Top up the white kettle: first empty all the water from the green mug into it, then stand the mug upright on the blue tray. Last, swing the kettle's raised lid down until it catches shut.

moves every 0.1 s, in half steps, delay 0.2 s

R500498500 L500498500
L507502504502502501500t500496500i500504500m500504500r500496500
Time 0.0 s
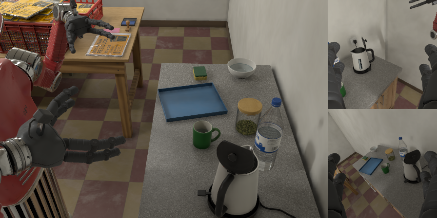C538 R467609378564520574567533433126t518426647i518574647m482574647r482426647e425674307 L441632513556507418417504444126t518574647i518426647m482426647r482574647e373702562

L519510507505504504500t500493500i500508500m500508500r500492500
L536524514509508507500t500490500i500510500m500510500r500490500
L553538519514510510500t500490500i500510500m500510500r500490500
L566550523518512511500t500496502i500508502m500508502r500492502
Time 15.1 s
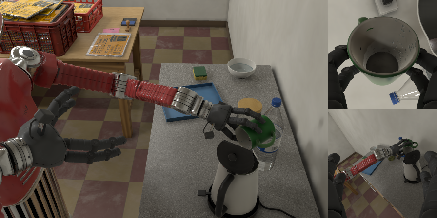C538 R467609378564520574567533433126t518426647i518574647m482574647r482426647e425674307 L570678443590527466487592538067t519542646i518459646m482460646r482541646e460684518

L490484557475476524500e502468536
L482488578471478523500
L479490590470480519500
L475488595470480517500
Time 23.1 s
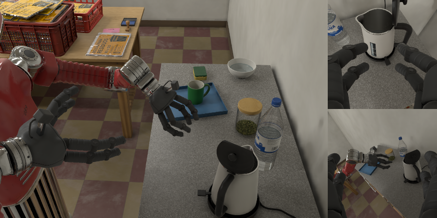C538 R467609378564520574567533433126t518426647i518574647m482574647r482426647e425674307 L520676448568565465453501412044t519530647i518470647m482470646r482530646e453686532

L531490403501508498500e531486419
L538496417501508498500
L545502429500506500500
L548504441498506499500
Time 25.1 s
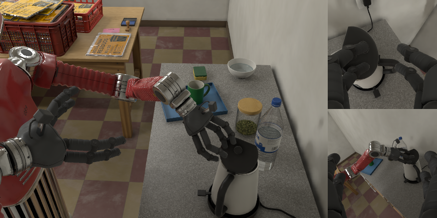C538 R467609378564520574567533433126t518426647i518574647m482574647r482426647e425674307 L545677425565563458446500416044t519530647i518470647m482470646r482530646e465679507

L534544543496492501500
L523542527496494501500
L514538516
L506528508498498499500
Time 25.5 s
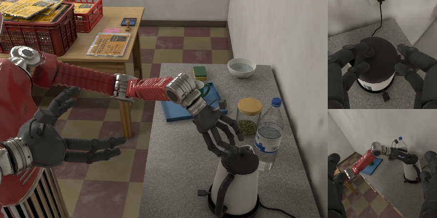C538 R467609378564520574567533433126t518426647i518574647m482574647r482426647e425674307 L553685435566563459451495413044t519530647i518470647m482470646r482530646e463682512

L503524505498498499500
L501518502
L499520502
L500524500
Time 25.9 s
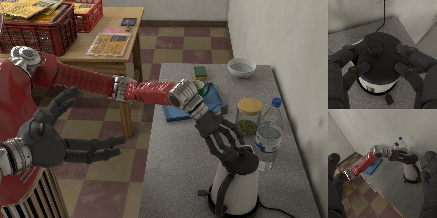C538 R467609378564520574567533433126t518426647i518574647m482574647r482426647e425674307 L555691437567562459452494412044t519530647i518470647m482471646r482530646e461685513

L500526500
L498524499m500497502
Lm500496502
Lm500495503
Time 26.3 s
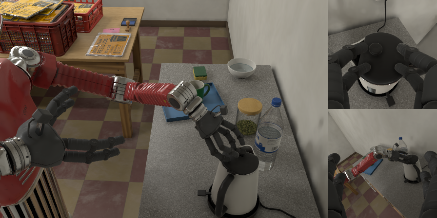C538 R466609378564520574567533433126t518426647i518574647m482574647r482426647e425674307 L555692437568561459452495412044t519530647i518470647m482472645r482530646e460686514

hold
L500522500t500502500i500499500m500493503r500501500
L500512500t500505500i500495500m500488503r500505500
L500498500t500508500i500493500m500483502r500507500
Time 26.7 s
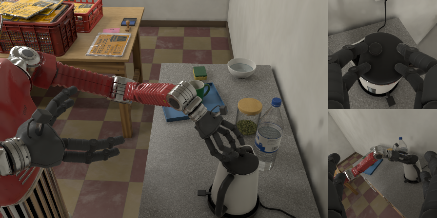C538 R466609378564520574567533433126t518426647i518574647m482574647r482426647e425674307 L555691437568561459452495412044t519530647i518470647m482472646r482530646e460686514

L498470501i500494500m500482502
L490440507t500499500i500499500m500488501r500501500
L463424521498500501500t500501500i500498500m500498499r500502500
L436434536t500504500i500495500r500505500e491496541
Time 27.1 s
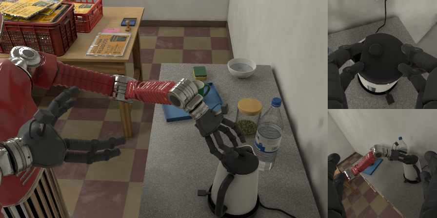C538 R467609378564520574567533433126t518426647i518574647m482574647r482426647e425674307 L555686437567562459452494412057t519537647i518464647m482457648r482536646e462683514

L430448543t500509500i500492500m500498499r500509500
L437460540t500510500i500490500m500494500r500510500
L453474528m500495500
L468484516r500504500
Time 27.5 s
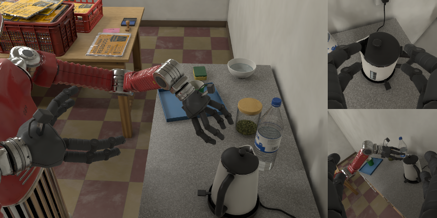C538 R467609378564520574567533433126t518426647i518574647m482574647r482426647e425674307 L543676444567562459453493412069t519543647i518458647m482456647r482542647e460682521

L483490508
hold
hold
hold
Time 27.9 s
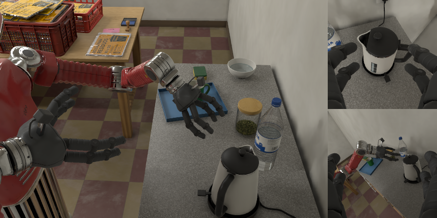C538 R467609378564520574567533433126t518426647i518574647m482574647r482426647e425674307 L538673448567562459453493412079t519548647i518453647m482453647r482547647e458682526

hold
hold
hold
hold
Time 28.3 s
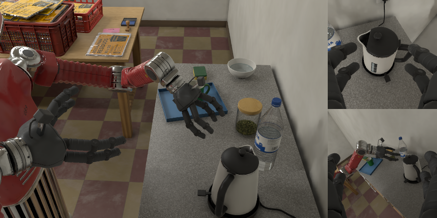C538 R467609378564520574567533433126t518426647i518574647m482574647r482426647e425674307 L538673448566562459452493412079t519548647i518453647m482453647r482547647e458682526

hold
hold
hold
hold
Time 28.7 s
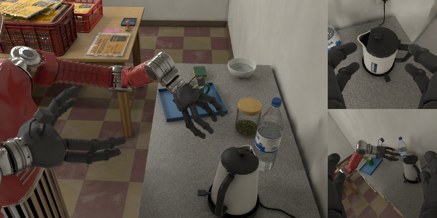C538 R467609378564520574567533433126t518426647i518574647m482574647r482426647e425674307 L538673448566562459452493412079t519548647i518453647m482453647r482547647e458682526

hold
hold
hold
hold
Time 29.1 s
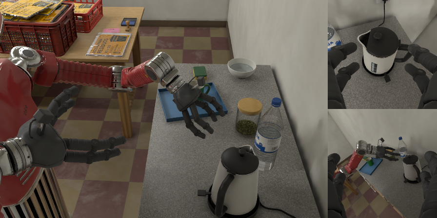C538 R467609378564520574567533433126t518426647i518574647m482574647r482426647e425674307 L538673448566562459452493412079t519548647i518453647m482453647r482547647e458682526

hold
hold
hold
hold
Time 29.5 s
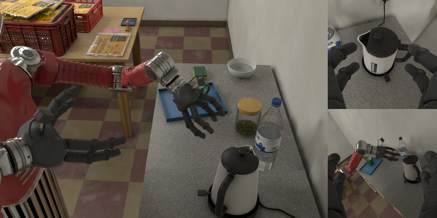C538 R467609378564520574567533433126t518426647i518574647m482574647r482426647e425674307 L538673448566562459452493412079t519548647i518453647m482453647r482547647e458682526

done
